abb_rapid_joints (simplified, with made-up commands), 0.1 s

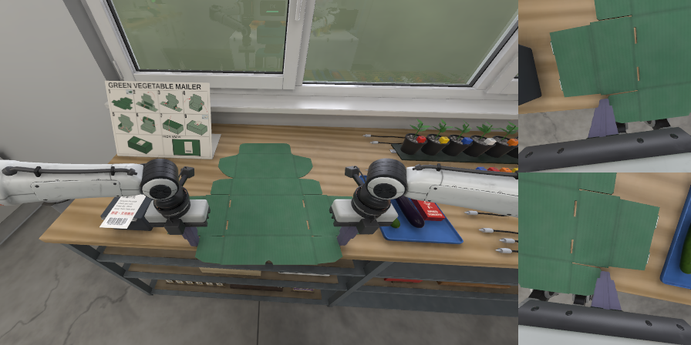R joints 81 55 -101 115 77 -75 62, 396 -238 20, 1 0 -100, 1 -100 0, 0. L joints 87 45 -108 114 79 -72 71, 395 185 18, 0 0 -100, 1 -100 0, 0. Torso joints 326. Base. Head 0 45. Camera 151 0 538, 71 0 -71, 0 -100 0
T_ROB_R: MoveAbsJ [80.9,55.3,-100.9,115.1,76.7,-75.4,61.7], v10, fine, tool0;
T_ROB_R: g_MoveTo 0.0;
T_ROB_L: MoveAbsJ [86.6,45.2,-108.0,113.8,79.0,-72.3,71.0], v10, fine, tool0;
T_ROB_L: g_MoveTo 0.0;
Set_torso [326.2];
Set_base [0.0,0.0,0.0];
Set_head [0.0,45.1];

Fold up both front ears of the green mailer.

T_ROB_R: MoveAbsJ [80.7,55.1,-100.6,114.9,77.6,-74.9,61.4], v40, fine, tool0;
T_ROB_L: MoveAbsJ [86.6,45.3,-107.7,114.1,79.2,-71.8,71.0], v40, fine, tool0;
T_ROB_L: g_MoveTo 0.1;
Set_head [0.1,45.1];
